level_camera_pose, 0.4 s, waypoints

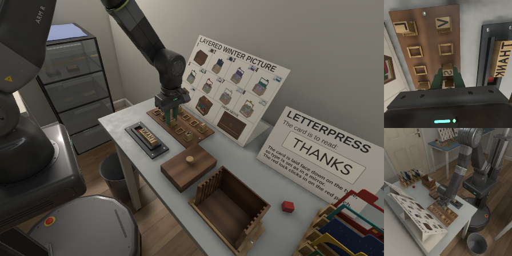R -51 473 576, 0 100 0, -74 0 -67, 23. Base. Camera 1286, 4 66 75, 100 -6 0
R487618394500600500426500433023 B500500500

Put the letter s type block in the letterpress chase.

R487616394500600500426500433001
